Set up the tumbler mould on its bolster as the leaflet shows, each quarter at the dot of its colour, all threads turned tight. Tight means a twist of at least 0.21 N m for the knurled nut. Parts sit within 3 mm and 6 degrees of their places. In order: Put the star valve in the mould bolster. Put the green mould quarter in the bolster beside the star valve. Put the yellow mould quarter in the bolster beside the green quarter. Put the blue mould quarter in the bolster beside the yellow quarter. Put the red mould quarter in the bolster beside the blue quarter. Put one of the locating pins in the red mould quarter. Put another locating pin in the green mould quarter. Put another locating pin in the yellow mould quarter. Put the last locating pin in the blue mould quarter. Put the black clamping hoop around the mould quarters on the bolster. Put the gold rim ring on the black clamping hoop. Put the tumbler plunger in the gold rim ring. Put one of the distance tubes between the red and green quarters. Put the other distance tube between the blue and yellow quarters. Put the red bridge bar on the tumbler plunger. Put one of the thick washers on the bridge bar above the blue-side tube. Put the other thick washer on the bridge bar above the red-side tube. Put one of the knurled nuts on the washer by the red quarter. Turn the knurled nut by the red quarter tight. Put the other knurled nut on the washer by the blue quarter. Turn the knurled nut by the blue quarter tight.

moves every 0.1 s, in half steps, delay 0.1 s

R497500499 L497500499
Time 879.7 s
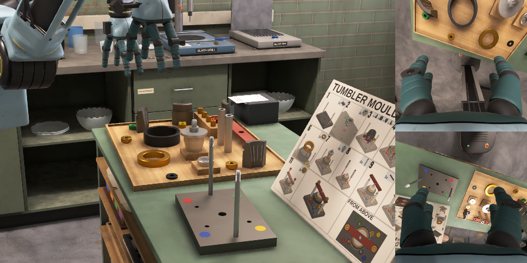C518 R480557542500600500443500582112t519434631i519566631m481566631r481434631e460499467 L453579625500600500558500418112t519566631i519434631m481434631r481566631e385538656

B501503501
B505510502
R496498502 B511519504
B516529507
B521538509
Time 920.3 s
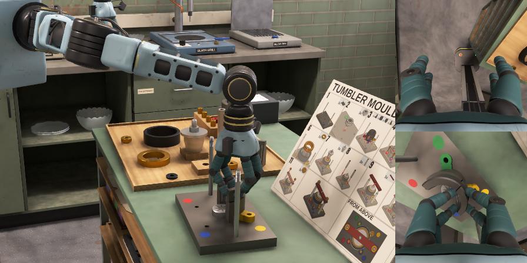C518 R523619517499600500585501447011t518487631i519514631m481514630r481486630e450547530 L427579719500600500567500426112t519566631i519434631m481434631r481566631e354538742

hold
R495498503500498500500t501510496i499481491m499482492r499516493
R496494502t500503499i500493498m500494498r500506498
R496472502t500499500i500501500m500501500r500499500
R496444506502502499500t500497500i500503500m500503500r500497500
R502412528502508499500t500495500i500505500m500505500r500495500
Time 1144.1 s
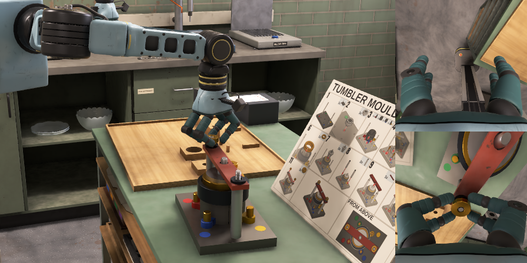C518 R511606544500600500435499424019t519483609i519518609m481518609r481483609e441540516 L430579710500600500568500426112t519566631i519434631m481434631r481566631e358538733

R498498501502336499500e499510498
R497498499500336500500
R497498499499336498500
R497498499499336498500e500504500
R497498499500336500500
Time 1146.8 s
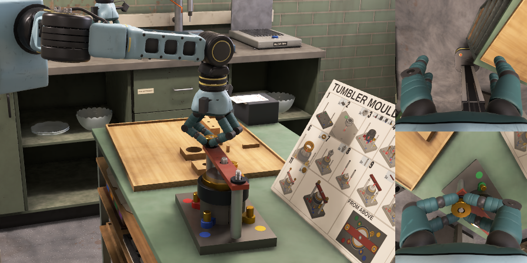C518 R511606544500600500584501445006t519489608i519511608m481511608r481490608e441541516 L430579710500600500568500426112t519566631i519434631m481434631r481566631e358538733

R497496499499662498500t500507495i500489492m500489492r500511492e500500500
R497496499499662498500i500490493
R497496499500662500500i500490493m500489492
R496496502500664500500
R496496502500664500500e504492503
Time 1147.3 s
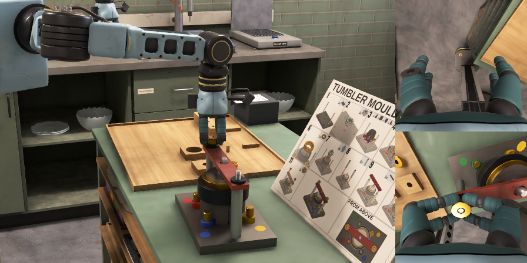C518 R511606544500600500490500400003t519490607i519509607m481510608r481491608e441540516 L430579710500600500568500426112t519566631i519434631m481434631r481566631e358538733

R498496501500664500500
R497496499500662500500e503498501
R497496499500662500500
R497496499500662500500
R497496499500664500500e503498501
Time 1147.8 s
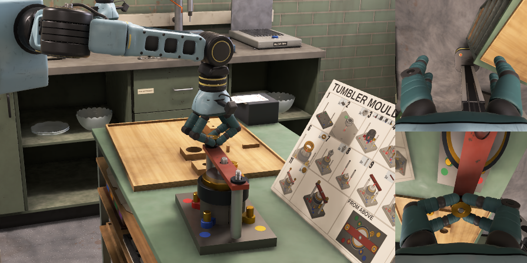C518 R511607544500600500407500464003t519490607i519509607m481510608r481491608e441539516 L430579710500600500568500426112t519566631i519434631m481434631r481566631e358538733

R497496499500664500500
R496496500500664500500
R496496500500660500500e504494503
R496496500500638500500
R496496500500616500500
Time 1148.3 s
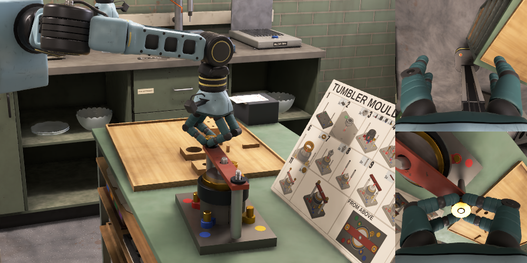C518 R512607544500600500425500567003t519490607i519509607m481510608r481491607e441538517 L430579710500600500568500426112t519566631i519434631m481434631r481566631e358538733

R496496500500596500500
R496496500500588500500t500505498i500493496m500493496r500507496e503500501
R497496499500584500500t500505497i500493495m500492495r500507495
R497496499500582500500t500506496i500492494m500491493r500508494
R498496501500568500500t500507495i500490493m500489492r500510493
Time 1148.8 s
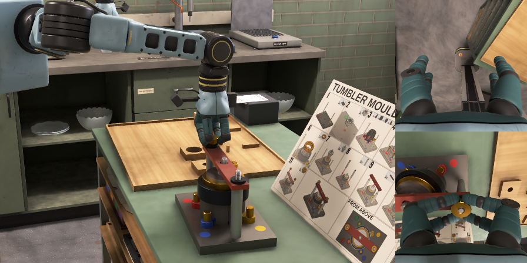C518 R511607544500600500486500599003t519490608i519509608m481510608r481491608e441537517 L430579710500600500568500426112t519566631i519434631m481434631r481566631e358538733

R496498500500482500500t500508495i500490492r500510492
hold
Rm500489492r500510492
hold
hold
